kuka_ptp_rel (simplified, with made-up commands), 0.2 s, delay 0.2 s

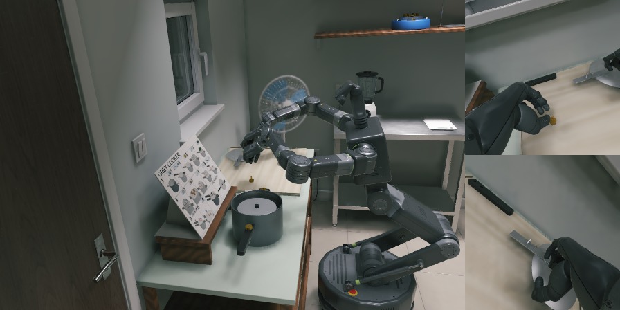R joints 119 40 -107 88 72 -57 54, 667 -204 83, 6 0 -100, 100 4 6, 25, tips 16 18 108, 17 73 107, 6 44 73, -10 40 65, -21 39 59. L joints 109 37 -83 100 69 -68 79, 601 65 138, 2 -40 -92, -100 -7 1, 6, tips 15 -35 124, 24 -56 125, 7 -56 125, -10 -40 66, -21 -39 59. Torso joints 155. Base. Camera 234 1818 911, 24 -89 -38, -97 -23 -7

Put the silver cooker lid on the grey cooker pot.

R: PTP_REL {A1 -2.40, A2 -3.84, A3 0.17, A4 -6.80, A5 0.42, A6 2.04, A7 -1.61}
R: GRIP(25.3)
L: PTP_REL {A1 -2.67, A2 -5.66, A3 0.43, A4 -7.90, A5 -0.41, A6 5.45, A7 -0.66}
L: GRIP(2.2)
L: SET_thumb({thumb_x 0.1, thumb_y -0.8, thumb_z 0.8})
L: SET_index({index_x -0.2, index_y -0.6, index_z 0.8})
L: SET_middle({middle_x 0.0, middle_y -0.6, middle_z 0.8})
